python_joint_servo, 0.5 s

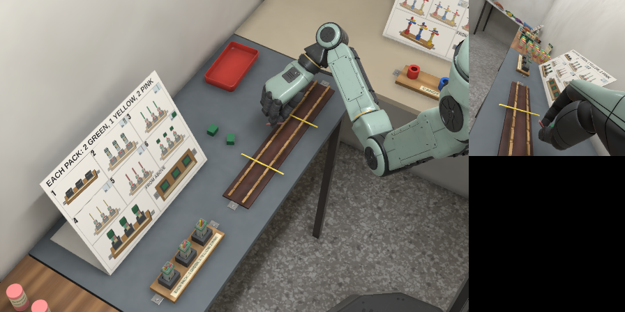R joints 44 23 87 54 -112 -82, 533 -210 96, 13 20 -97, 51 83 24, 0, tips 18 46 149, 22 67 150, 8 53 82, -14 50 73. Torso joints 676. Base. Camera 132 928 1449, 26 -57 -78, -90 -43 1
arm.servo_j([0.772, 0.399, 1.517, 0.951, -1.949, -1.434])
arm.gripper.move(0.000)
arm.move_thumb(0.018, 0.046, 0.149)
arm.move_index(0.022, 0.067, 0.150)
arm.move_middle(0.008, 0.053, 0.082)
arm.move_ring(-0.014, 0.050, 0.073)
torso.move(0.676)
base.move(0.000, 0.000, 0.000)

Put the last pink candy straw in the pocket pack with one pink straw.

arm.servo_j([0.551, 0.380, 1.573, 0.966, -1.924, -0.925])
arm.move_thumb(0.019, 0.050, 0.148)
arm.move_index(0.023, 0.064, 0.149)
arm.move_middle(0.008, 0.053, 0.083)
